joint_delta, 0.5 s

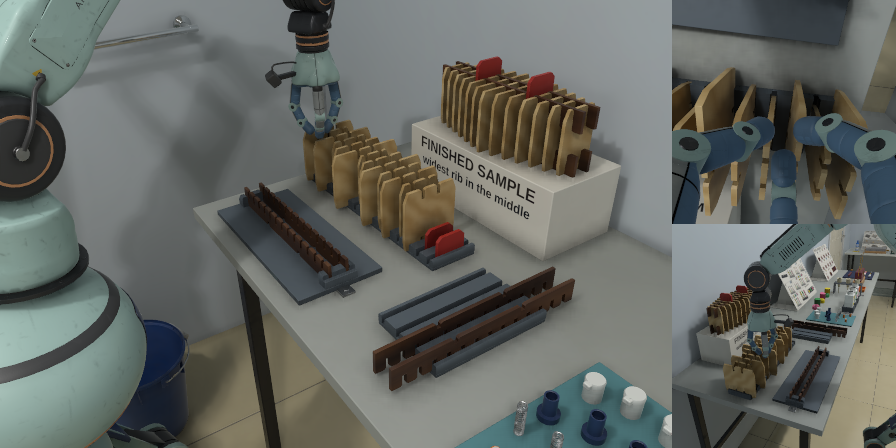R joints -7 33 88 -2 52 -44, 533 64 149, -1 -1 -100, 61 79 -1, 17, tips 0 -16 147, 14 8 146, -14 8 147. Torso joints 267. Base. Camera -194 -730 579, 59 62 -52, 70 -71 -5

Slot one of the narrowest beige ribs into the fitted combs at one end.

R483591330503571317499t500500500i499500500m500500499
